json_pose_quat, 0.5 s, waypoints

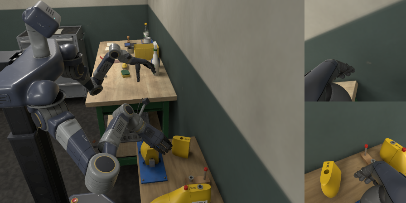R 491 -117 127, 34 46 -82, 69 -71 -11, 81, tips 15 -1 125, 21 95 127, 4 95 125, -12 95 121, -28 96 107. L 472 344 248, 33 -13 -93, -87 -43 -25, 96, tips 15 12 123, 21 -106 124, 4 -106 125, -13 -107 122, -28 -104 102. Base. Camera 365 -938 823, 9 86 -51, 99 -12 -2
{"right": {"position": [0.491, -0.117, 0.127], "rotation": [0.160, -0.891, -0.344, -0.251], "gripper": 0.081, "thumb": [0.015, -0.001, 0.125], "index": [0.021, 0.095, 0.127], "middle": [0.004, 0.095, 0.125], "ring": [-0.012, 0.095, 0.121], "little": [-0.028, 0.096, 0.107]}, "left": {"position": [0.472, 0.344, 0.248], "rotation": [0.036, -0.826, 0.534, -0.177], "gripper": 0.096, "thumb": [0.015, 0.012, 0.123], "index": [0.021, -0.106, 0.124], "middle": [0.004, -0.106, 0.125], "ring": [-0.013, -0.107, 0.122], "little": [-0.028, -0.104, 0.102]}, "base": [0.000, 0.000, 0.000]}

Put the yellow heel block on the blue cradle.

{"right": {"position": [0.526, -0.091, 0.124], "rotation": [0.063, -0.938, -0.084, -0.331], "gripper": 0.082, "index": [0.021, 0.095, 0.126], "ring": [-0.012, 0.096, 0.122], "little": [-0.028, 0.096, 0.106]}, "left": {"position": [0.472, 0.344, 0.247]}}
